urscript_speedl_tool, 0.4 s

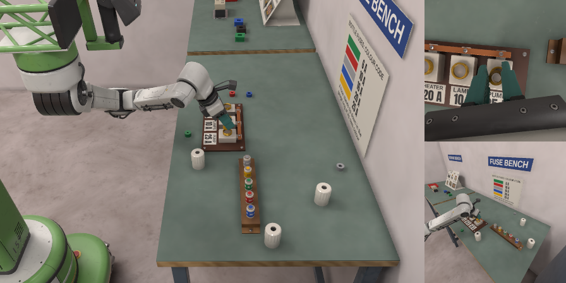R 24 794 1019, 47 88 12, 25 0 -97, 23. Base. Camera 871, -2 65 76, 100 4 0

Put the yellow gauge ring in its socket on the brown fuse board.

speedl(in_tool([-0.009, 0.004, 0.017, 0.00, 0.00, 0.00]), a=5)
rq_move(220)
set_base([0.000, 0.000, 0.000])
